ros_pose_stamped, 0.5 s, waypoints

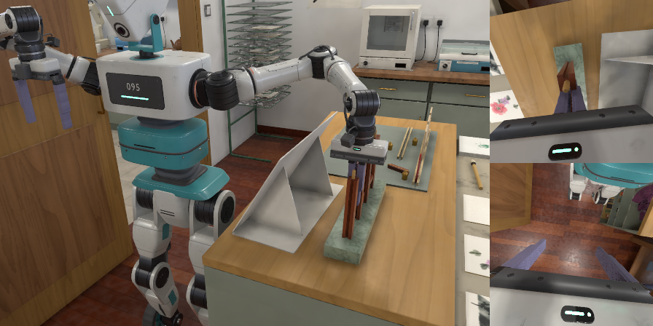R 346 -136 328, 0 0 -100, 0 100 0, 128. L 106 646 130, 0 0 -100, -1 -100 0, 5. Base. Camera 1038 797 663, -81 -40 -42, -43 90 -3
right_pose: {position: {x: 0.3458, y: -0.1357, z: 0.3280}, orientation: {x: 0.000, y: 1.000, z: 0.001, w: 0.000}}
right_gripper: {position: 0.1280}
left_pose: {position: {x: 0.1065, y: 0.6464, z: 0.1299}, orientation: {x: 1.000, y: -0.005, z: 0.000, w: 0.000}}
left_gripper: {position: 0.0047}
base: {forward: 0.0000, left: 0.0000, turn_left: 0.000}

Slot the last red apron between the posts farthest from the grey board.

left_pose: {position: {x: 0.1068, y: 0.6474, z: 0.0720}, orientation: {x: 1.000, y: -0.009, z: 0.000, w: 0.000}}
left_gripper: {position: 0.0217}
base: {forward: -0.0003, left: 0.0000, turn_left: 0.000}
